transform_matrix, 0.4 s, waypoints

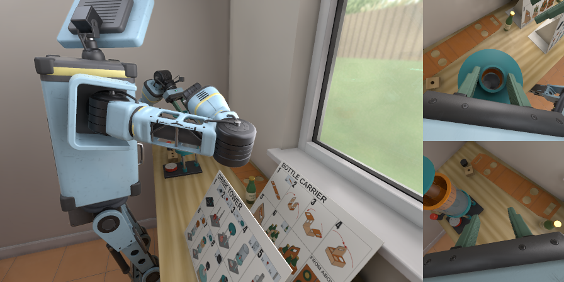R 389 -93 326, 49 41 -77, 64 -77 -1, 54. L 379 134 344, 28 -58 -76, -91 -42 -1, 50. Base. Camera -50 -870 641, 46 79 -40, 86 -51 -1
right matrix: 0.593 0.637 0.492 0.389 0.484 -0.771 0.415 -0.093 0.644 -0.007 -0.765 0.326; gripper: 0.054
left matrix: 0.318 -0.907 0.277 0.379 -0.695 -0.422 -0.582 0.134 0.645 -0.008 -0.764 0.344; gripper: 0.050
base: 0.000 0.000 0.000

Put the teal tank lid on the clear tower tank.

left matrix: 0.326 -0.907 0.268 0.378 -0.695 -0.422 -0.583 0.136 0.641 0.004 -0.767 0.334; gripper: 0.040
